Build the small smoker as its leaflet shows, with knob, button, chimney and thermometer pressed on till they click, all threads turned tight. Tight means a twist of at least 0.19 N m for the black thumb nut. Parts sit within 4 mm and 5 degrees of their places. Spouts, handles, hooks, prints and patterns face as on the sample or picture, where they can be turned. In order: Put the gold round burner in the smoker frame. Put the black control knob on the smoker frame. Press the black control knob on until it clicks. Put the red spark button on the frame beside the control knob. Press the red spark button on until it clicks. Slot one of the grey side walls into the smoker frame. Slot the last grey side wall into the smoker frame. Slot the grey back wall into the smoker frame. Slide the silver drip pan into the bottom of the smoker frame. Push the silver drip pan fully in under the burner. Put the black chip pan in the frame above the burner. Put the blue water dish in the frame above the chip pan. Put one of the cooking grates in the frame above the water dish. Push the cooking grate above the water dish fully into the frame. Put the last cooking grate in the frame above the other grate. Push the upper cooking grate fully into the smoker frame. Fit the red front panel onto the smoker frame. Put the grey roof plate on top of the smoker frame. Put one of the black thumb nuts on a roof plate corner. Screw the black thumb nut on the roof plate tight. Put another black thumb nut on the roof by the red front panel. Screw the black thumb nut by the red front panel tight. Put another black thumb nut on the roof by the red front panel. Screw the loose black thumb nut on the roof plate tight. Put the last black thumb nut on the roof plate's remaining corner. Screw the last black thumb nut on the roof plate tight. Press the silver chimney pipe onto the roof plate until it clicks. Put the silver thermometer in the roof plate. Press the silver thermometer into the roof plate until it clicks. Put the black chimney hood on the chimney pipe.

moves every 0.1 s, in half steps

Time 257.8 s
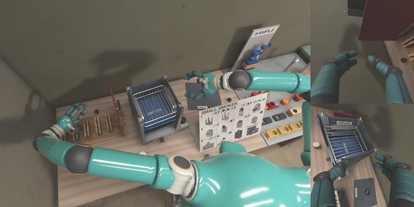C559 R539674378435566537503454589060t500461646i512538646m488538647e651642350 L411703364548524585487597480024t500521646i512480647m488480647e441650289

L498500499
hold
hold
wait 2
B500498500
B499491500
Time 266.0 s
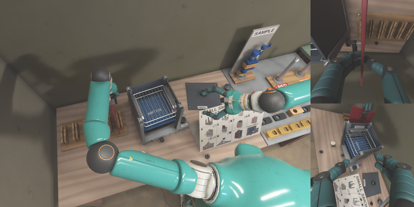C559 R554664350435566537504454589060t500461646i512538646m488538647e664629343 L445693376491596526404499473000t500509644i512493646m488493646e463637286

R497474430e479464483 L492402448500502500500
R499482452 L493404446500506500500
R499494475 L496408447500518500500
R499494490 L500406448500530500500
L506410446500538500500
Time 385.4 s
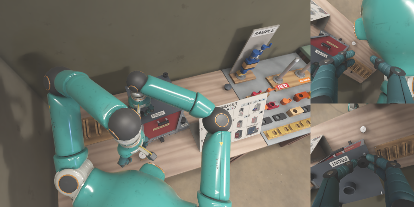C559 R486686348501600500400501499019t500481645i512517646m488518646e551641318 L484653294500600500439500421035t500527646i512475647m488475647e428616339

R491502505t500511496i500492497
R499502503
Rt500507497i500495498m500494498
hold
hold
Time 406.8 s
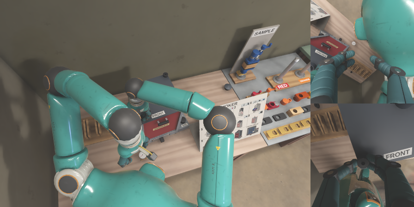C559 R484692347501600501600499510019t500482645i512518646m488518646e549627311 L484653293500600500439500421035t500527646i512475647m488475647e428616339

R500500500500532500500t500499500i500501500m500501500
R500500500500514500500t500498500i500502500m500502500
R500500500500504500500t500497500i500504500m500504500
Rt500496500i500505500m500505500
Rt500496500i500504500
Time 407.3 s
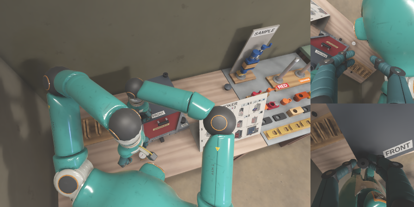C559 R484693347501600501600499500028t500478646i512522646m488522646e548626310 L484653293500600500439500421035t500527646i512475647m488475647e428615339

Rt500497500
R500500500500498500500t500498500
R500500500500490500500
R500500500500478500500
R499500498500458500500
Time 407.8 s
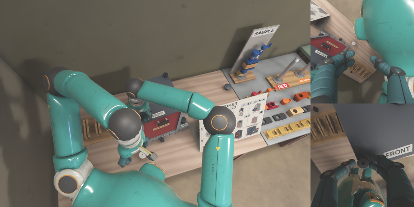C559 R484692347501600501599499511032t500475646i512524647m488524646e549627311 L484653293500600500439500421035t500527646i512475647m488475647e428615339

R501500497500438500500e504510507
R502500499500414500500
R502500499500396500500
R500500500500390500500e510526513
R500500500500388500500
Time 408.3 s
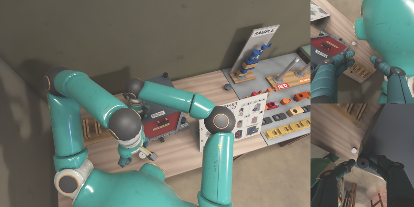C559 R484693347501600501556499583032t500475646i512524647m488524646e551632314 L484653293500600500439500421035t500527646i512475647m488475647e428616339

R500500500500388500500
R502502499500388500500e506522510
R502500499500388500500
R503498501500386500500
R501500502500386500500e499520510
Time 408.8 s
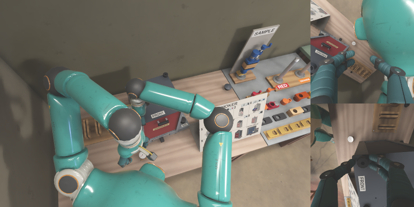C559 R484693346500600500456500590032t500475646i512524647m488524646e553639317 L484653293500600500439500421035t500527646i512475647m488475647e428616339

R501502502500388500500
R500500500500388500500
R500500500500386500500
R501500502502388499500e497516506
R501500502500388500500
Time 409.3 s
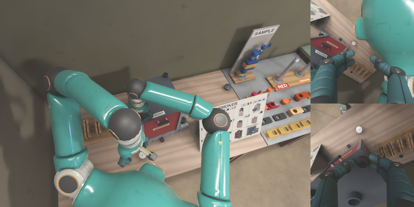C559 R484693347500600501402500519032t500475646i512524647m488524646e553644319 L484653293500600500439500421035t500527646i512475647m488475647e428616339

R500500500499386498500
R498502501500386500500e497516506
R498500501500388500500
R498500501500390500500t500504500i500496500m500496500
R500500500500404500500t500505500i500495500
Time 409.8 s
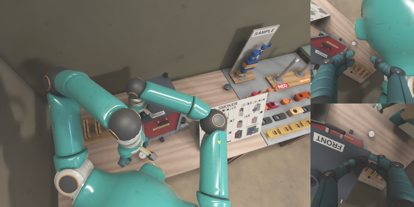C559 R484693347500600500434500425030t500476646i512523647m488523646e552649320 L484653293500600500439500421035t500527646i512475647m488475647e428616339

R500500500500424500500t500505500i500495500m500496500e498504501
R500500500500448500500t500503499i500498499
R498500501502470499500t500512495i500491497m500491497
R498502501500494500500t500520491i500486495m500485495
R499500498500516500500t500516494i500489496m500489496
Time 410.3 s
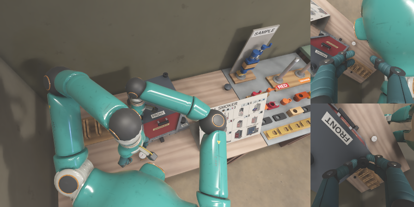C559 R484693347501600500468500405018t500482644i512517645m488518646e552650321 L484653293500600500439500421035t500527646i512475647m488475647e428616339

R499498498500542500500t500517493i500488496m500487496
R499498498500562500500t500518493
R499498498500580500500m500486495
R499498498500594500500t500517493m500487495e500482496
R499500498500600500500t500516494i500490497m500488496
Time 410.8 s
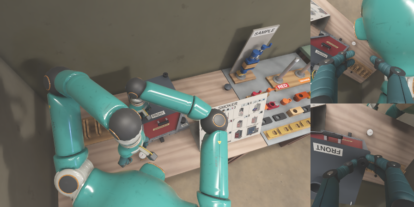C559 R484693347501600500415501447018t500482645i512516645m488518646e552648320 L484653293500600500439500421035t500527646i512475647m488475647e428616339

R499500498501600502500t500515494i500491497m500489496
R499498498500600500500t500514495i500492498m500490497
R500500500500600500500t500513495i500493498m500491497e499480494
R498500501500600500500t500511496i500495498
R498500501500598500500
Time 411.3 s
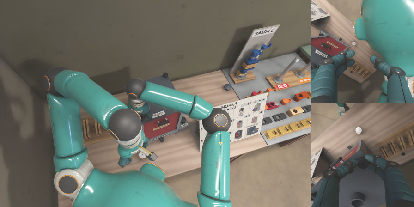C559 R484693346501600500406501534017t500482645i512514645m488518646e553644319 L484653293500600500439500421035t500527646i512475647m488475647e428615339

R499500503500590500500
R499500503500576500500t500512496m500490497
R501500506502556499500t500513495i500498499m500488496e500482493
R504500507502534499500t500513495i500499500m500486496
R504498507500518500500
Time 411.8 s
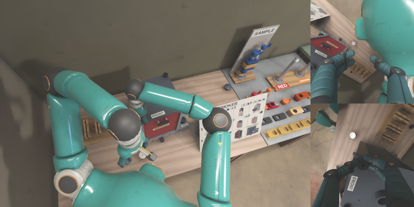C559 R483693346501600500434500575015t500483645i512510644m488519646e552640317 L483653293500600500439500421035t500527646i512475647m488475647e428616339

Rt500511496i500502501m500488496
R507500508t500510497i500503501m500489497
Rt500508497i500504501m500490497
Rt500506498i500503501m500493498
Rt500502499i500501500m500497499
Rt500499500m500501500
Rt500498500i500502500m500502500
Rt500497500i500504500m500503500
Rt500496500i500506500m500504500
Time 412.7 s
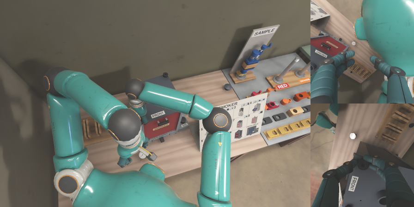C559 R483693346500600500436501577019t500480645i512511644m488522646e552640317 L483653293500600500439500421035t500527646i512475647m488475647e428616339

Rt500493500i500515502m500508500
Rt500494500i500518502m500508500
Ri500515502m500504500
R500500500t500498500i500505501m500498500
R499500498500498500500t500501500i500498500m500496500
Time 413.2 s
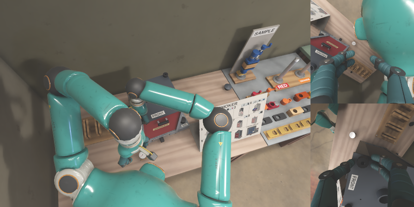C559 R484693347501600500436500577037t500474645i512528647m488528647e552640317 L484653293500600500439500421035t500527646i512475647m488475647e428616339

R499500498500492500500t500504500i500497500m500498500
R500500500500480500500t500512497i500491498m500493498
R501500502500446500500t500504500i500496500m500495500
R501500502500420500500t500503501i500496501
R501500502500434500500t500497501i500497501m500497501
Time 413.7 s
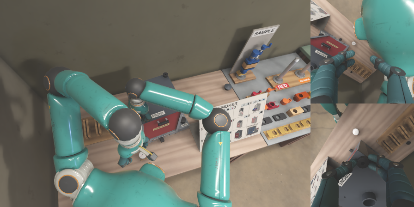C559 R484693346501600500410501544025t500480645i512522647m488521646e552643318 L484653293500600500439500421035t500527646i512475647m488475647e428616339

R498502501500466500500i500496500m500496500
R498500501500494500500i500495500m500495500
R500500500500514500500i500495500m500495500
R502500499500544500500t500510497i500494498m500495498e501486495
R502500499502568499500t500522491i500486494m500486494
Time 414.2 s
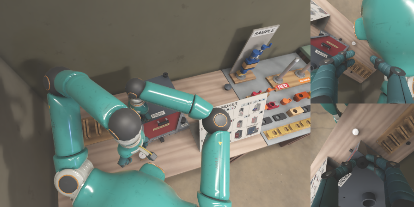C559 R484693347501600500417501555019t500480645i512516646m488517646e552643318 L484653293500600500439500421035t500527646i512475647m488475647e428616339

R500500500502578499500t500531484i500478489m500478489
R500500500500576500500t500531483i500477488m500475488
R502498503500556500500t500530484i500478490m500473488
R505498504500534500500i500481491m500472487
R506498503500516500500t500529485i500483492
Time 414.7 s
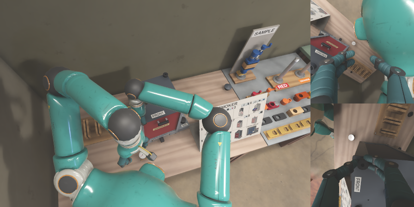C559 R483693346501600501452500588015t500483644i512511645m488519646e552640317 L483653293500600500439500421035t500527646i512475647m488475647e428616339

Rt500528485i500484492
R506498503500504500500
hold
Rt500527486i500485493m500472487
Rt500521491i500488495m500478492 L499502503t500504500i500496500m500496500
Rt500507498i500496499m500492498 L492514514500494500500t500505500i500495500m500495500
R505496504t500499500i500501500m500501500 L484528528500486500500
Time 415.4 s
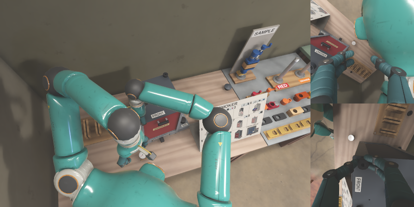C559 R483693346500600501453500588016t500483644i512512645m488519646e552640317 L483653294500600500439500421039t500529646i512473647m488473647e426616340

R505480504t500498500i500502500m500502500 L471546546500476500500
R508460502t500497499i500503499m500503499e501478490 L460558560500468500500
R527444494t500497500i500502499m500504500e520466482 L453566566500464500500
R546440483t500495501i500508500 L449568568500462500500
R569442476i500509501m500503500 L448566567500462500500e410550496
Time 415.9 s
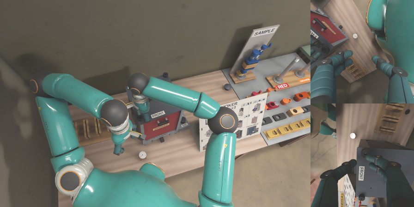C559 R489683345501600501454500589026t500478644i512518645m488524646e556634314 L472670310501600500465500406045t500532646i512470647m488470647e407628344

R581448472t500496501i500507501 L450566566500464500500e411546486
R585454472i500504501m500501500 L450566566500464500500e415546480
R582460474 L449568568500464500500e419548475
R564468479 L448566567500464500500
R542478485 L448566567501464502500
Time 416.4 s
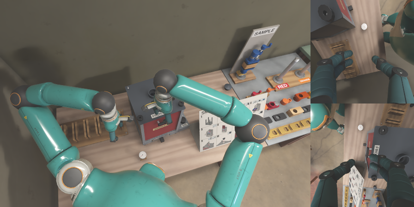C559 R510671338500600501454499589034t500474645i512525646m488525646e574630305 L459687328501600499499499400045t500532646i512470647m488470647e385641338

R521488492 L448566567501464502500
R508496498 L448566567500464500500
L448566567500464500500
R500500500 L450568566501464502500
L450568566503464501500
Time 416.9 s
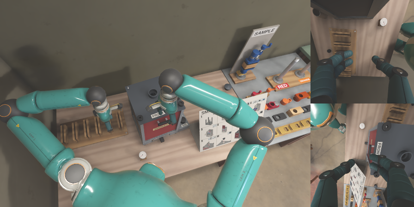C559 R512669337500600500454500589034t500474645i512525647m488525646e577630304 L445706346501600498532498405045t500532646i512470647m488470647e372649330

L450568566503464501500
L450566566501464502500
L450568566500464500500
L450568566502466499500
L450568566503466501500
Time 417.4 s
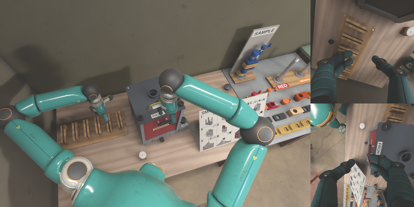C559 R512669337501600500454500589034t500474645i512525647m488525646e577630304 L433722362501600498559498419045t500532646i512470647m488470647e368654326

L450568566503464501500e502516508
L452570565501464502500e505514513
L452568565501466502500
L449568564503466501500
L448570562502466499500
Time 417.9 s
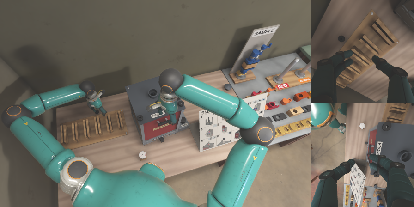C559 R512669337501600500454500589034t500474645i512525647m488525646e577630304 L418743382501600499584499445045t500532646i512470647m488470647e369660330

L448568562502466499500
L450568561501466502500
L453562555501468502500
L461548541503476501500
L472530528503484501500
